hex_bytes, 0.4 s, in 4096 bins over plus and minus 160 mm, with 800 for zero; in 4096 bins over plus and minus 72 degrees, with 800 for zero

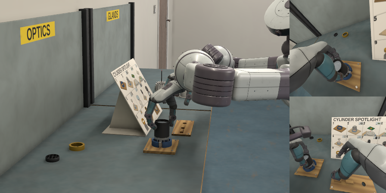R 133 457 1931, -17 84 -52, -95 -1 31, 48, tips 21 11 153, 21 104 155, 8 55 93. L 68 501 1740, -1 100 0, 89 1 45, 55, tips 21 -19 154, 34 -92 155, 9 -95 155. Base. Camera 600, 0 22 97, 100 -1 0

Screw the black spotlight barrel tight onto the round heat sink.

80080080080080080098780080080080080080080080080080280A8057F3800A2EAFE80C76D7F37F68337F68008427F3800800800
